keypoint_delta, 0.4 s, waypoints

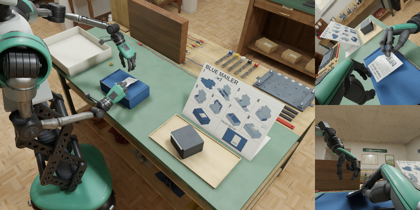R -190 917 1076, 29 34 89, 63 -77 9, 0, tips 15 38 125, 23 47 125, 6 49 123, -10 43 56, -22 42 51. L -172 889 1193, -1 100 1, -75 -2 66, 32, tips 15 -23 125, 24 -70 126, 6 -70 125, -10 -40 66, -21 -39 60. Base. Camera 1847, 0 71 71, 100 0 0

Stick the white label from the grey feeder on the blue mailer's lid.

R500500500t502508497i499494497m499497498r500500500l500500500 L525535456491498493505500513t500500500i500500500m500500500r500500500l500500500
